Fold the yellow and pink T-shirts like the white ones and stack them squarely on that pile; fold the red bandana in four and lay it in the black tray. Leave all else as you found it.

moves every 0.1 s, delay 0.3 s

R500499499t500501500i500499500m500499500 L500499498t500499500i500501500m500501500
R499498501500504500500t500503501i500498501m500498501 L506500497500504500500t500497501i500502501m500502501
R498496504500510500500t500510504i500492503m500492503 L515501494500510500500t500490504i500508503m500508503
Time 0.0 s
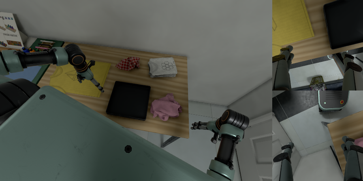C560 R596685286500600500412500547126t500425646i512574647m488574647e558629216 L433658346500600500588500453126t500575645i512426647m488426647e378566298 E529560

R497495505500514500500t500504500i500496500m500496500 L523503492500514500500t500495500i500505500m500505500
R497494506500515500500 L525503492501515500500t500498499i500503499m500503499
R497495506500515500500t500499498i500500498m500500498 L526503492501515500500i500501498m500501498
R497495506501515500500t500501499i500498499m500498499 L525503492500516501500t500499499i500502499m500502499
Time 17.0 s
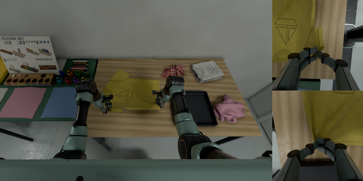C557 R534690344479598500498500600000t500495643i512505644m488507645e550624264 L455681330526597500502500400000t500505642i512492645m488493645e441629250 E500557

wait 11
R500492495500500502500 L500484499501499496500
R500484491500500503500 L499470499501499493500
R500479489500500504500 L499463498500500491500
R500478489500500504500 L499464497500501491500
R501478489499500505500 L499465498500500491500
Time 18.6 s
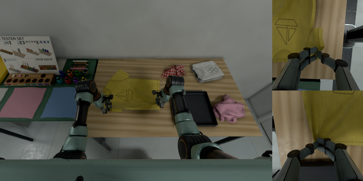C558 R534689343479598500498500600000t500495643i512505644m488507645e550625264 L455679329528596500502500400000t500505642i512492645m488493645e440629249 E500557

R501477489499500505500 L499465499500500491500
R501476489500500506500 L500465498500500491500
R501475489500500506500 L499465497500500491500
R501474488500500506500 L499465497500500491500
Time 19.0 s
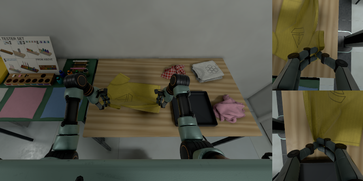C557 R534680339473596500498500600000t500495643i512505644m488507645e552626260 L455664329539592501502500400000t500505642i512492645m488493645e432628251 E500557

R500474488499500506500 L499465496500500492500
R501473489499500507500 L500465496500500492500
R502471489500500508500 L500465495500500491500
R501469488500500509500 L500465493500500491500
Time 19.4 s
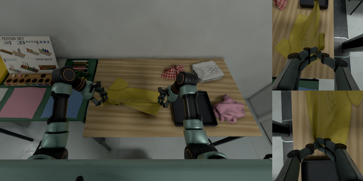C557 R534670335465594500498499600000t500495642i512505644m488507645e555628256 L455650329551586502502500400000t500505642i512492645m488493645e423627253 E500557

R501468487500500510500 L500466492500500492500m500517492
R501467487500499510500 L499466491500501492500
R502466487499499510500 L499466490500501492500
R501466488499500510500 L500466490500500492500i500518492
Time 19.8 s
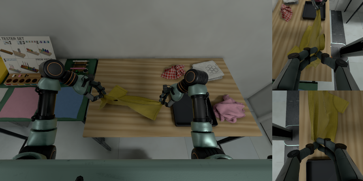C557 R534658330455589500498500600000t500495642i512505644m488507645e562628254 L455635327560580502503500400000t500505642i512492645m488493645e413623254 E500557

R501466489499500510500 L500466490500500492500
R501467489500500509500 L500466491500500492500
R501467490500500508500m500483492 L500466491500500491500i500518491
R501467490500500508500 L500466491500500491500
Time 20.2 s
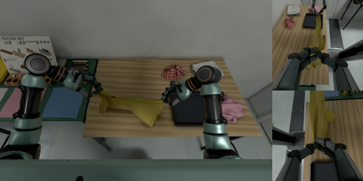C557 R534644325443582499498500600000t500495642i512505644m488507645e573627253 L455621323569573502502500400000t500505642i512492645m488493645e402619255 E500557

R501465490500500508500 L499466490500500492500
R501466490500500508500i500485493 L499467491500500492500
R501466491500500508500 L500466491500500492500
R501466491500500507500 L500466490500500492500
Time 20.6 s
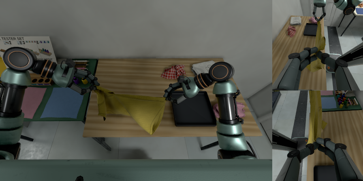C557 R534630321434575499498500600000t500495643i512505644m488507645e584624253 L455607320577564502502500400000t500505642i512493645m488493645e390611254 E500557

R501466491500499507500 L500466490500501492500
R501465491499499507500 L500466490500500491500
R501468492499500506500t500518489m500482491 L500468491500500492500
R500479495 L500480494500500495500
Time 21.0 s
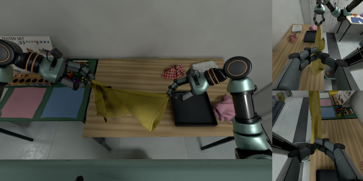C557 R534616318426568499498499600000t500496642i512499642m488507645e595619253 L455593317583556502503500400000t500505642i512493645m488493645e379601252 E500557

R500492497 L500492497
R500499499500500501500
hold
hold
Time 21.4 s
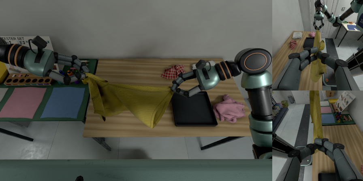C557 R535603315422562498498500600000t500496642i512499642m488507645e605612255 L455580314588547502502500400000t500505642i512493645m488493645e370589250 E500557

hold
L500499498
R501499498
L500499497
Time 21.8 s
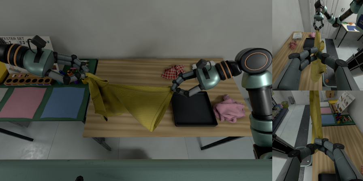C557 R534603315421562498498500600000t500496642i512499642m488507645e605612255 L455580314588547502502500400000t500505642i512493645m488493645e370589250 E500557

hold
hold
hold
hold
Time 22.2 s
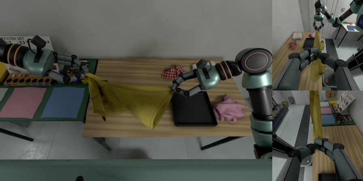C557 R535603315421562498498500600000t500496642i512499642m488507645e605612255 L455580313588547502502500400000t500505642i512493645m488493645e370588249 E500557

hold
hold
hold
hold
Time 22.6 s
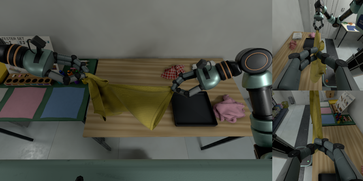C557 R535603315421562498498500600000t500496642i512499642m488507645e605612255 L455580313588547502502500400000t500505642i512493645m488493645e370588249 E500557

hold
hold
hold
hold
hold
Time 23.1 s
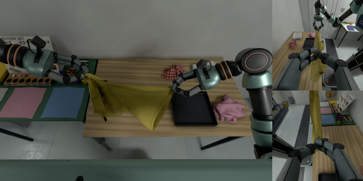C557 R535603315421562498498500600000t500497642i512499642m488507645e605612255 L455580313588547502502500400000t500505642i512493645m488493645e370588249 E500557

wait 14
B499501499
B493505494
B483512486
B473520478
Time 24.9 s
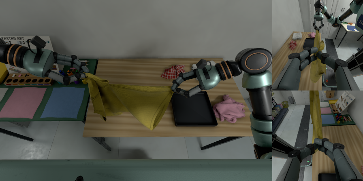C557 R535603315421562498498500600000t500497642i512499642m488507645e605612255 L455580313588547502502500400000t500505642i512493645m488493645e370588249 E500557

Rt500518489 B464527472
B456534465
B452538461
R498499498 B450540458
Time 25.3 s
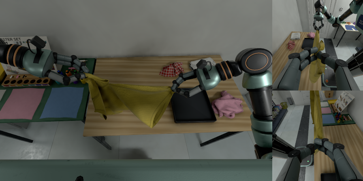C558 R534604314421561498498501600000t500497642i512499642m488507645e604611252 L455580312588547502502499400000t500505642i512493645m488493645e368587246 E500557

Lt500480488 B449541457
R500500503500500500500 B449541457
B451538460
B455535463
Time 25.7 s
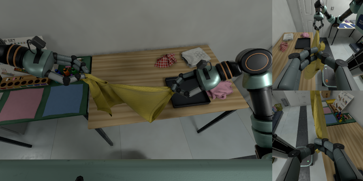C557 R535603315421562498498500600000t500497642i512499642m488507645e606612255 L455580313588547502502500400000t500505643i512493645m488493645e369588250 E500557

R501500498 B461530468
B469524474
B480515483
B489508491
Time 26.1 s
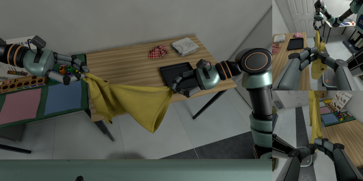C557 R535603315421562498498500600000t500497642i512499642m488507645e605612255 L455580314588547502502500400000t500505643i512493645m488493645e370588250 E500557

hold
hold
hold
hold
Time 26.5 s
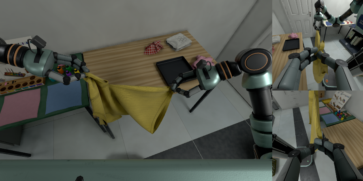C557 R535603316421562499498499600000t500497642i512499642m488507645e606612257 L455580314589546502502500400000t500505643i512493645m488493645e371589252 E500557

hold
hold
hold
hold
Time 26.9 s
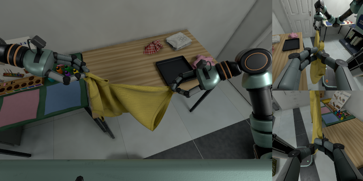C558 R534604315421562498498500600000t500497642i512499642m488507645e605612254 L455580313588547502502500400000t500505643i512493645m488493645e369588248 E500557

hold
hold
hold
hold
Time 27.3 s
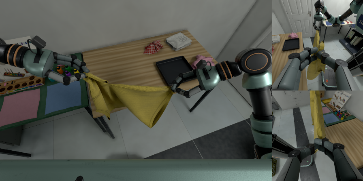C557 R535603315421562498498500600000t500497642i512499642m488507645e605612255 L455580313588547502502500400000t500505643i512493645m488493645e370588250 E500557

hold
hold
R501502499 L500502499
R501508499e499510501 L500508499e501511501
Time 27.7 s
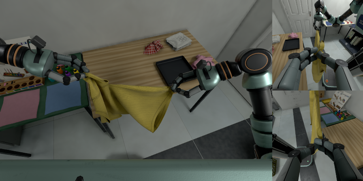C557 R535603315421562498498500600000t500497642i512499642m488507645e605612254 L455580313588547502502500400000t500505643i512493645m488493645e369588249 E500557

R500517499e499519502 L500516498e501520501
R500523499e498524501 L500523498e501525501
R500527499e498524498 L500527499e501525498
R500524498e498523498 L500525499e501524499
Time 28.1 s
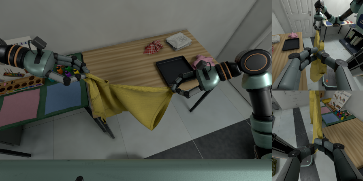C557 R535604315421562498498500600000t500497642i512499642m488507645e605613254 L455581313588547502502500400000t500505643i512493645m488493645e370589249 E500557

R501521498e499522500 L500521498e501523500
R501520499e499522501 L500520498e501523501
R501520499e499522501 L500519498e501522501
R500520499e499522501 L500520498e501523501
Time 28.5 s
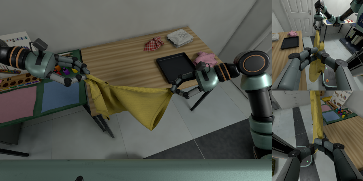C557 R534605315421562498498500600000t500497642i512499642m488507645e605612253 L455582313588547502502500400000t500505643i512493645m488493645e370589248 E500557

R500518499e499521502 L500518498e501522502
R500513499e500519505 L500513498e501521504
L500505499
hold
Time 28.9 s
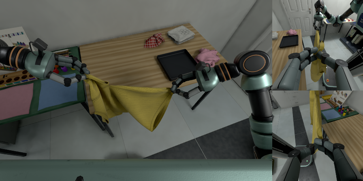C557 R535605315421562498498500600000t500497642i512499642m488507645e605612254 L455582313588547502502500400000t500505643i512493645m488493645e370588248 E500557

R501500498
hold
hold
L500500498
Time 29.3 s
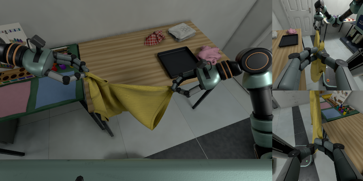C557 R534603315421562498498500600000t500497642i512499642m488507645e605611255 L455580313588547502502500400000t500505643i512493645m488493645e370588249 E500557

hold
R500499499
hold
hold
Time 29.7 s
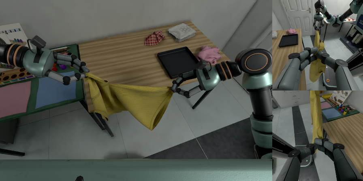C557 R535604315421562498498500600000t500497642i512499642m488507645e605612254 L455580313588547502502500400000t500505643i512493645m488493645e370588249 E500557

hold
hold
hold
R500502509 L499502510500501501500
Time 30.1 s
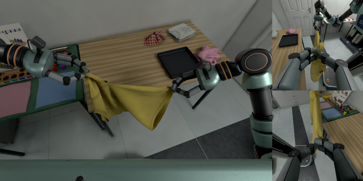C557 R534603315421562498498500600000t500497642i512499642m488507645e605612255 L455580313588547502502500400000t500505643i512493645m488493645e369588249 E500557

R499505519499500499500 L498505521500501502500
R497508526 L498508527500501503500
R497509526500501498500 L497509527500501504500
R497508523500501497500 L498508524500500504500
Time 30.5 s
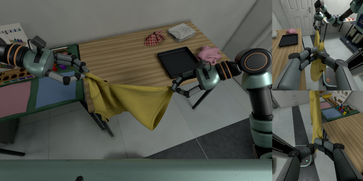C557 R534604316421562498498500600000t500497642i512499642m488507645e603613256 L455581315588547502502500400000t500505643i512493645m488493645e372591252 E500557

R498508521501501497500 L498507521500500505500
R497508520501501497500 L498508521501500505500
R497509521501501497500 L498509523501500505500
R497510522501501497500 L497511523501500505500
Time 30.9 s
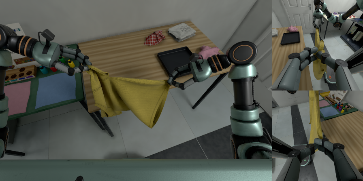C558 R533607325422563498499501600000t500497642i512499642m488507645e590617264 L454584324586550500500499400000t500505643i512493645m488493645e387603264 E500557

R497511523501501497500 L497511523501500506500
R497511522502501496500 L498511522501499506500
R497512521502502496500 L498511521502499506500
R497512521503502495500 L497512521502498507500
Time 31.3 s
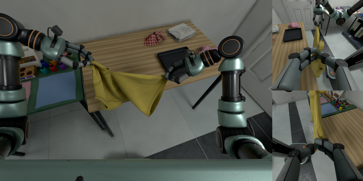C557 R532612336425567499500500600000t500497642i512499642m488507645e581618271 L452589336582557500500500400000t500505643i512493645m488493645e397606274 E500557

R497513521503502495500 L497512521503498508500
R497513521504503494500 L498513521503497508500
R497514520504503494500 L498514520504497508500
R496514520504503493500 L497515520504497509500
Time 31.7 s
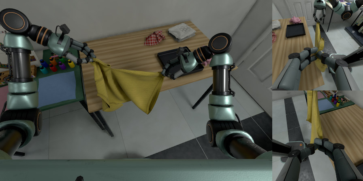C558 R530617346429571502501498600000t500497642i512499642m488507645e574617276 L451595345577564502501502400000t500505643i512493645m488493645e405605281 E500557

R496515520504504493500 L497514520505496509500
R496516519505504493500 L498515520505496509500
R497516519505504493500 L498516519505496510500
R496516519506504492500 L498517519505495510500
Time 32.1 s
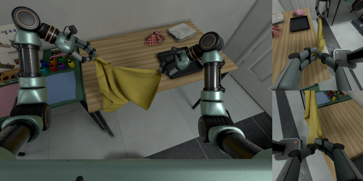C558 R529624355436576508504493600000t500497642i512499642m488507645e567616279 L450601355569572508504506400000t500505643i512493645m488493645e411605285 E500557

R496517519506504492500 L497517518506495511500
R496518519506504491500 L497517518506495511500
R497517517506504492500 L498516516506495510500
R498510510504503495500 L499510510504497507500
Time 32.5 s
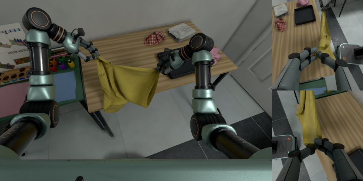C558 R527631364444581517509486599000t500497642i512499642m488507645e560615281 L448608364558580517509514401000t500505643i512493645m488493645e417605287 E500557

Ri500490495
R500499499
hold
hold
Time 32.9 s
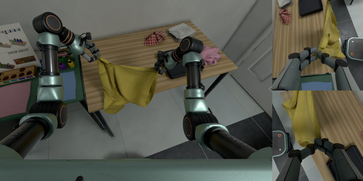C558 R526638371454585525511478597000t500497642i512499642m488507645e555615281 L447615371546585525512522403000t500505642i512493645m488493645e423607288 E500557

Rt500518489
R500499500 L501499499
R499498500 L501499500
hold
hold
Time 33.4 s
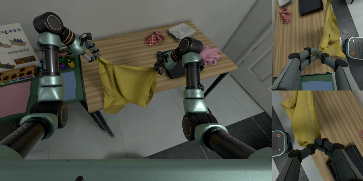C558 R526638372454585526512477597000t500497642i512499643m488507645e554615281 L447615371545586526512523403000t500505642i512493645m488493645e423607288 E500557

hold
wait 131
B504500500
B512500500
B523500501
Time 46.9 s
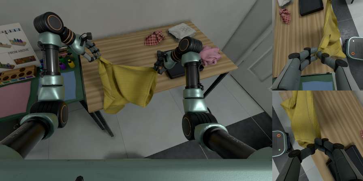C558 R526638372454585526512477597000t500497642i512499643m488507645e554615281 L447615371545585526512523403000t500505643i512493645m488493645e423607288 E500557

Rm500481491 B533500501
B541500501
B548499501
Ri500489494 B554499501
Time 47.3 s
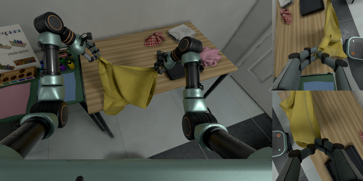C557 R526638373454585526512477597000t500497642i512499643m488507645e554615284 L447615372545585526512523403000t500505643i512493645m488493645e423607290 E500557

B557500501
B560500501
Rt500518489 B561500501
R500500500 B559500501
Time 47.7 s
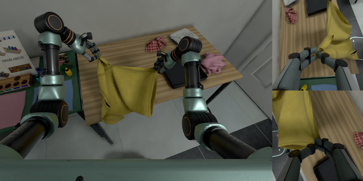C558 R526638372454585526512477597000t500497642i512499643m488507646e554615282 L447616372545586526512523403000t500505642i512493645m488493645e423606288 E500557

B556500501
B552499502
B547499501
B538500501
